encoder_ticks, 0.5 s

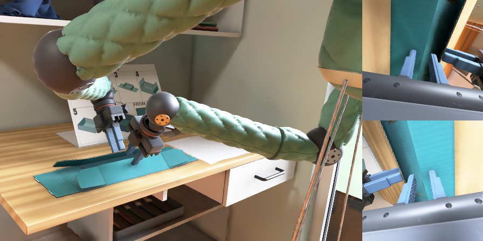R joints 14 2 -52 100 -18 -88 148, 643 148 850, 58 -7 -81, -81 10 -58, 28. L joints 55 27 -78 74 83 -105 -49, 723 138 851, -58 7 -81, -81 10 58, 27. Torso joints 886. Base. Camera -84 812 1221, 62 -74 -25, -75 -65 7
2212,2074,1454,3182,1844,1052,3729,28,2670,2350,1166,2887,2996,857,1486,27,886,0,0,2048

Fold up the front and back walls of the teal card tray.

2210,2068,1465,3192,1866,1027,3714,31,2673,2358,1168,2905,2982,872,1493,31,885,0,0,2048
